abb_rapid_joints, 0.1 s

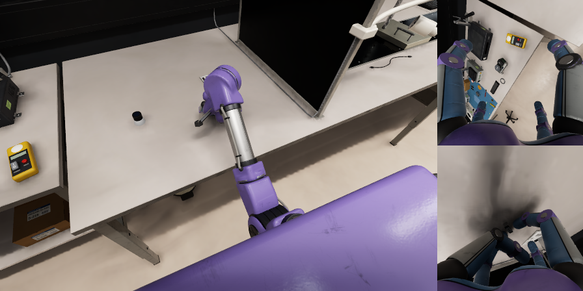R joints 17 -7 106 22 -116 54, 653 -265 7, 46 -17 -87, 82 -30 49, 26, tips 0 35 121, 22 0 167, 0 80 179, -21 0 166. L joints 24 117 134 -111 87 -88, 473 416 362, 53 19 -82, -18 -93 -33, 195, tips 0 110 179, 110 0 179, 0 -110 179, -110 0 179. Camera 89 -28 601, 56 -23 -80, -38 -93 0
T_ROB_R: MoveAbsJ [17.0,-7.3,105.9,22.2,-116.5,53.8], vmax, fine, tool0;
T_ROB_R: g_MoveTo 25.6;
T_ROB_R: Set_thumb [0.0,34.6,121.5];
T_ROB_R: Set_index [22.0,0.1,167.2];
T_ROB_R: Set_middle [0.0,79.8,178.8];
T_ROB_R: Set_ring [-21.3,0.3,166.3];
T_ROB_L: MoveAbsJ [23.5,116.5,134.3,-110.9,86.5,-87.9], vmax, fine, tool0;
T_ROB_L: g_MoveTo 195.4;
T_ROB_L: Set_thumb [0.0,109.8,178.8];
T_ROB_L: Set_index [109.9,0.0,178.8];
T_ROB_L: Set_middle [0.0,-109.9,178.8];
T_ROB_L: Set_ring [-109.9,0.0,178.8];

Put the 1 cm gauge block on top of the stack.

T_ROB_R: MoveAbsJ [16.7,-7.2,105.7,21.8,-115.7,53.5], vmax, fine, tool0;
T_ROB_R: g_MoveTo 25.3;
T_ROB_R: Set_thumb [0.0,34.6,123.5];
T_ROB_R: Set_index [17.0,0.1,164.2];
T_ROB_R: Set_middle [0.0,79.5,178.5];
T_ROB_R: Set_ring [-16.3,0.3,163.4];
T_ROB_L: MoveAbsJ [23.5,116.6,134.3,-110.8,86.5,-87.9], vmax, fine, tool0;
